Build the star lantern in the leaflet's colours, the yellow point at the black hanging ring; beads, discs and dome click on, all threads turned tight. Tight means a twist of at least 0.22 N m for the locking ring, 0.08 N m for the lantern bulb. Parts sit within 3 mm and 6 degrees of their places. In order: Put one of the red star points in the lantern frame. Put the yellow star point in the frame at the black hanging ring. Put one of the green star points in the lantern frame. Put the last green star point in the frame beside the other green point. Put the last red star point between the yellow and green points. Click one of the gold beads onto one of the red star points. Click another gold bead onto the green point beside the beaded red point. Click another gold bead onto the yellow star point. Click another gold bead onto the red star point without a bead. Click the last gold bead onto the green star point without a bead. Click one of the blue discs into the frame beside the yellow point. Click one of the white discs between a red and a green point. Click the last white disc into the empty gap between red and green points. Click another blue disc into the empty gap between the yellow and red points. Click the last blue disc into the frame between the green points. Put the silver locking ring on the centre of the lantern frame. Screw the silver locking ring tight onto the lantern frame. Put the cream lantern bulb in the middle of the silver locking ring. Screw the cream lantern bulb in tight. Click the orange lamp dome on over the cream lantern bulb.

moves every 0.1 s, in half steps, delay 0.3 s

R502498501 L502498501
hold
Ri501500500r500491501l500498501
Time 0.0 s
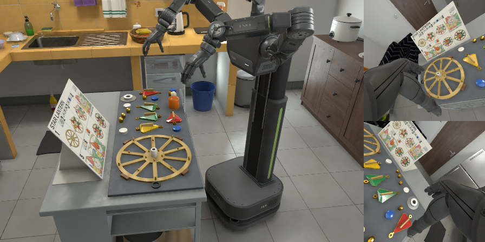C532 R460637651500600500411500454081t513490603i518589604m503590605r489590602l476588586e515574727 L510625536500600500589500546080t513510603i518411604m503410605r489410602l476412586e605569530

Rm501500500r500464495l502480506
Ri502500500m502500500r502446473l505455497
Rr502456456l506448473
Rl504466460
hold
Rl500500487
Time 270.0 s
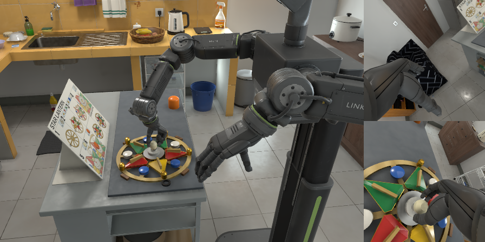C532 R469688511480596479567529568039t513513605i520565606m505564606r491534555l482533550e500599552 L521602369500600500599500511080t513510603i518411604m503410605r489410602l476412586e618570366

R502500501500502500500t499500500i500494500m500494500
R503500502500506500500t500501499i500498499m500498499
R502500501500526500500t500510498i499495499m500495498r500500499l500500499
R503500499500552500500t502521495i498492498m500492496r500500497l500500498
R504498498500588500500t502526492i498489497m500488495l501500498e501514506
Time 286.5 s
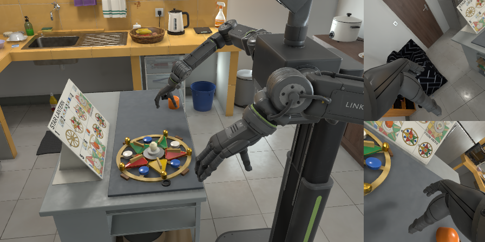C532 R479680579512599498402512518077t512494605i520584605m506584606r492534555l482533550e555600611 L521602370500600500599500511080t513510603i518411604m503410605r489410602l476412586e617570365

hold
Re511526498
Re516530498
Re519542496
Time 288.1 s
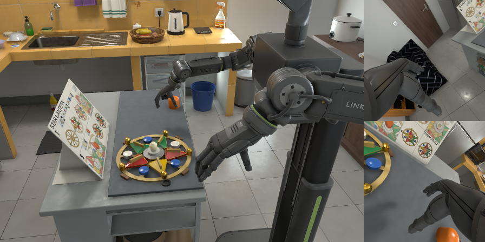C532 R479680579512599497402512518077t512494605i520584605m506584606r492534555l482533550e568631603 L521602370500600500599500511080t513510603i518411604m503410605r489410602l476412586e618570365

R508500539501484503500
R516502573501470506500
R520502604500456507500e543446529
R526504635499444512500e544446527
R527504655498436513500e537462517
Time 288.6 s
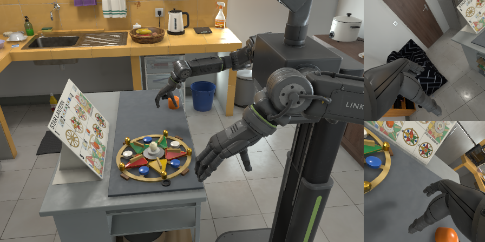C532 R480680581511599498402512515077t512494605i520584605m506584606r492534555l482533550e569630604 L521602370500600500599500511080t513510603i518411604m503410605r489410602l476412586e618570365

R528508657498436513500
R526510649498440513500
R520514619499452512500
R515516586499464509500
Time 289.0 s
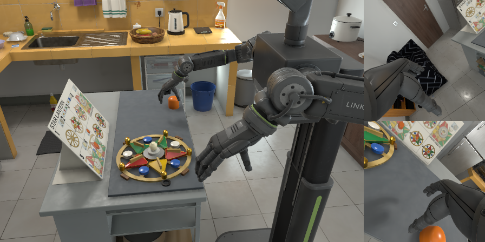C532 R483681599508600500401508488077t512494605i520584605m506584606r492534555l482533550e575623608 L521602370500600500599500511080t513510603i518411604m503410605r489410602l476412586e618570365

R510514550500478507500
hold
hold
hold
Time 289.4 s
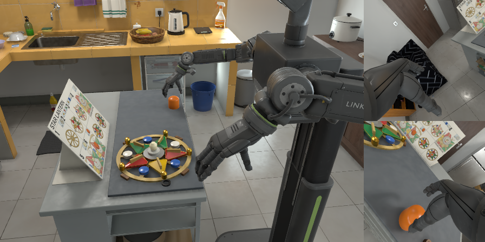C532 R486683620502600500408501462077t512494605i520584605m506584606r492534555l482533550e574624607 L521602370500600500599500511080t513510603i518411604m503410605r489410602l476412586e618570365

hold
hold
R500508500t500502500i500497500m500498500
R498520499t500504500i500495500m500496500
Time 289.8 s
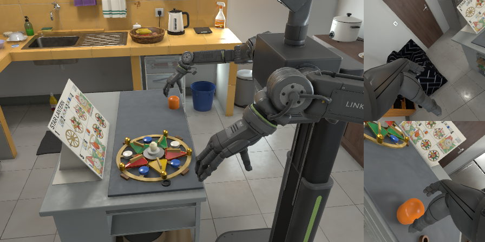C532 R487684623500600500410500457077t512494605i520584605m506584606r492534555l482533550e573625607 L521602370500600500599500511080t513510603i518411604m503410605r489410602l476412586e618570365

R498536499t500504500i500495500
R500548500t500504500i500495500m500496500
R500548500t500504500i500495500m500496500
R500542500t500504500i500495500m500496500
R501526498t500503500i500495500m500496500
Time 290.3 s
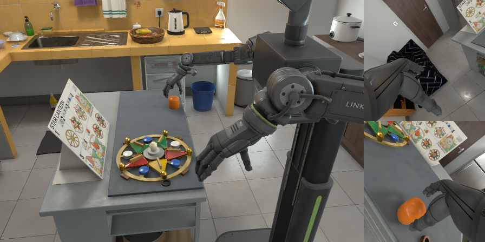C532 R486687623500600500410500457070t512498605i519580605m506580606r492534555l482533550e572626606 L521602370500600500599500511080t513510603i518411604m503410605r489410602l476412586e618570365

Rt500503500i500495500m500495500
R503504499t500503500i500495500m500495500
Rt500503500i501500500m500495500
Rt500498500m500495500
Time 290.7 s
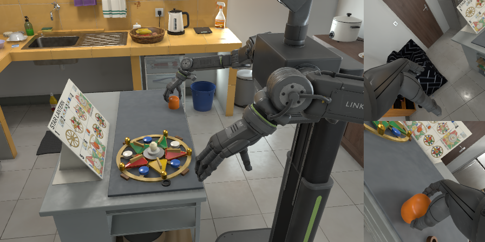C532 R486694623500600500410500457060t512502605i519574605m506576606r492534555l482533550e570630604 L521602370500600500599500511080t513510603i518411604m503410605r489410602l476412586e618570365

Rt500505500i500497500m500497499
Rt501517499i499491499m500493498r500500498l500500498
Rt502528497i499486499m499489497
Rt502528496i499487499m499488497r500500497
Rt501529495i499485498m500486497l501500498
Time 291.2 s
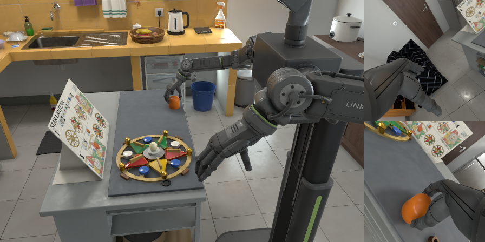C532 R486694623500600500410500457055t512503605i520571605m506571605r492534555l482533550e570630604 L521602370500600500599500511080t513510603i518411604m503410605r489410602l476412586e618570365

Ri499485498m500485497r500500498
Rr500500498l501500498
Rr500500498l500500498
hold
R500496500r500500498l500500498
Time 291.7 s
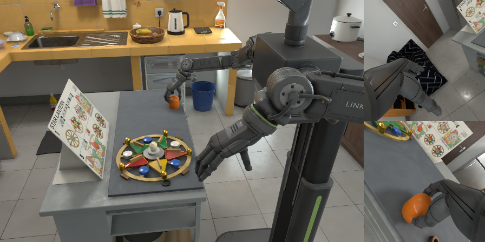C532 R486695623500600500410500457051t513507605i520570605m505570605r492534552l483533547e570630604 L521602370500600500599500511080t513510603i518411604m503410605r489410602l476412586e618570365

R500480500
R501458498
R497426491r500501498l500501499
R488398475e517442528
R471380450
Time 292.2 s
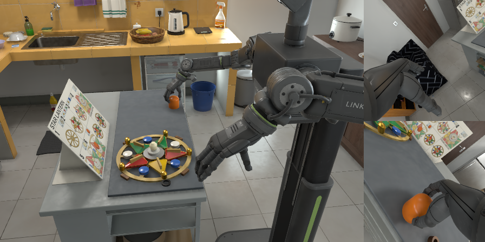C532 R486694623500600500410500457051t512507605i520569605m505570605r492533550l482533545e570630604 L521602370500600500599500511080t513510603i518411604m503410605r489410602l476412586e618570365

R455374422
R444386393
R437400374t502528495r499501499l500501499
R436418357e451430516
